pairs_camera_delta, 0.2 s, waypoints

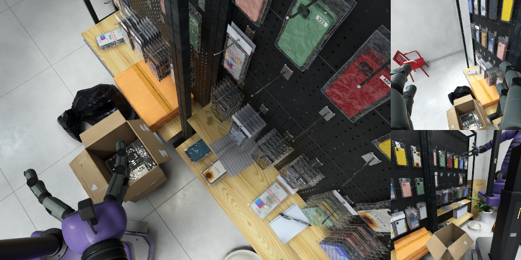R -196 64 511, -42 -72 56, 91 -30 29, 126, tips 18 -74 147, 18 74 147, -18 74 147, -18 -74 147. Camera 1801, 0 -30 -95

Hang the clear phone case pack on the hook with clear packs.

thumb thumb_x=+0 thumb_y=+3 thumb_z=+0 index index_x=+0 index_y=-3 index_z=+0 middle middle_x=+0 middle_y=-3 middle_z=+0 ring ring_x=+0 ring_y=+3 ring_z=+0
